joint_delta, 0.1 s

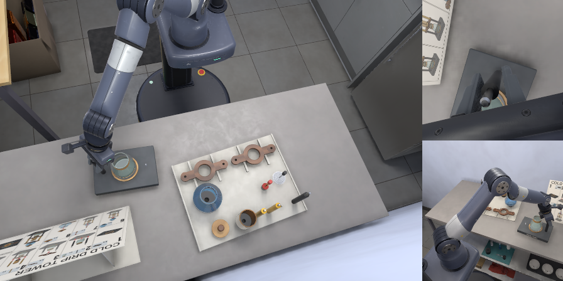R joints 42 55 66 -11 40 -153, 513 -438 122, 17 -31 -93, -88 -48 0, 29. Torso joints 545. Base. Camera 878 -243 1103, -33 19 -92, 28 95 9

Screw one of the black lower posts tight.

R509528417559635445500 B500500500
